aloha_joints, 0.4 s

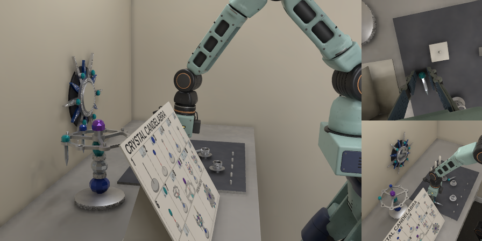R joints -19 40 -18 108 23 30 -20, 525 39 834, 8 1 -100, 10 -99 0, 34. Torso joints 354. Base. Camera 338 1184 1268, 15 -96 -23, -99 -16 2
[-0.329, 0.703, -0.317, 1.885, 0.409, 0.528, -0.357, 0.25, 0.354, 0.000, 0.000, 0.000]

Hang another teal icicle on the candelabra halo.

[-0.326, 0.708, -0.313, 1.885, 0.412, 0.521, -0.360, 0.09, 0.354, 0.000, 0.000, 0.000]
